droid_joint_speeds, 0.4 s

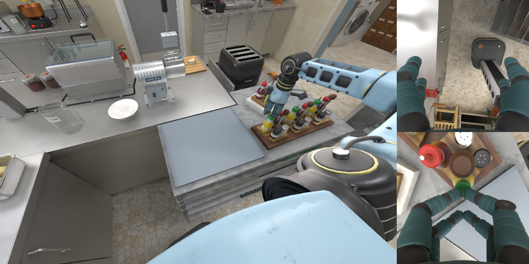R joints 53 98 -63 95 -86 79 47, 366 -553 148, 0 0 -100, -65 76 0, 3, tips 19 -10 130, 19 10 130, -19 7 129, -19 -6 129. L joints 10 120 7 116 -55 92 -64, 357 359 356, 0 0 -100, 0 -100 0, 112, tips 19 66 131, 19 -66 131, -19 -66 131, -19 66 131. Torso joints 798. Base. Head -30 52. Camera 117 -38 612, 53 -31 -79, -50 -87 0

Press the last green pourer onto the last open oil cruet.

[-0.02, -0.01, -0.02, -0.01, 0.00, -0.04, 0.00, 1.00, 0.000, 0.006, -0.002, 0.000, -0.006, -0.003, 0.000, -0.007, -0.004, 0.000, 0.007, -0.003, 0.00, 0.00, 0.00, 0.00, 0.00, 0.00, 0.00, 0.00, 0.000, 0.000, 0.000, 0.000, 0.000, 0.000, 0.000, 0.000, 0.000, 0.000, 0.000, 0.000, 0.000, 0.000, 0.000, 0.000, 0.00, 0.00]
